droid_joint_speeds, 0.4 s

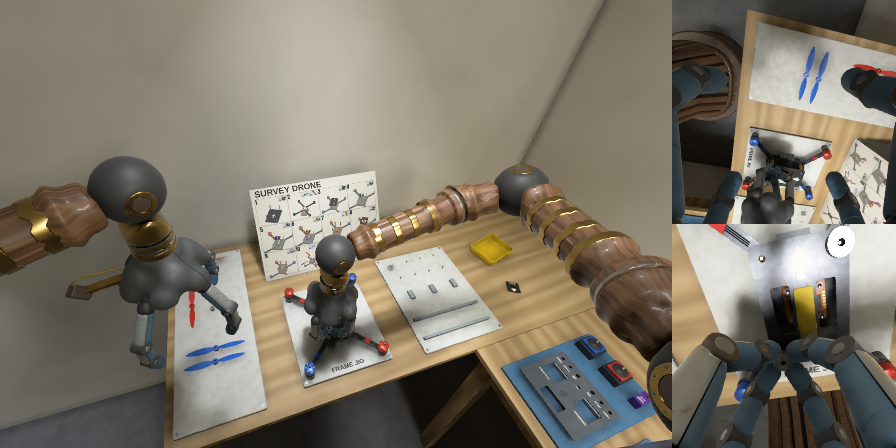R joints 26 81 -108 116 74 -78 -121, 517 3 87, 0 0 -100, -83 -56 0, 15, tips 0 -18 178, 17 0 178, 0 17 178, -18 -1 178. L joints 70 93 -83 134 97 -93 -58, 495 293 320, 0 0 -100, 54 84 0, 150, tips 0 85 179, 85 0 179, 0 -85 179, -85 0 179. Torso joints 430. Base. Camera 116 170 852, 68 -28 -68, -33 -94 6

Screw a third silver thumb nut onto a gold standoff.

[0.05, -0.21, 0.14, -0.01, -0.11, -0.23, 1.81, 1.00, 0.000, 0.000, 0.000, 0.000, 0.000, 0.000, 0.000, 0.000, 0.000, 0.000, 0.000, 0.000, 0.00, 0.00, 0.00, 0.00, 0.00, 0.00, 0.00, 0.23, 0.000, 0.000, 0.000, 0.000, 0.000, 0.000, 0.000, 0.000, 0.000, 0.000, 0.000, 0.000, 0.001, 0.000, 0.000, 0.000]
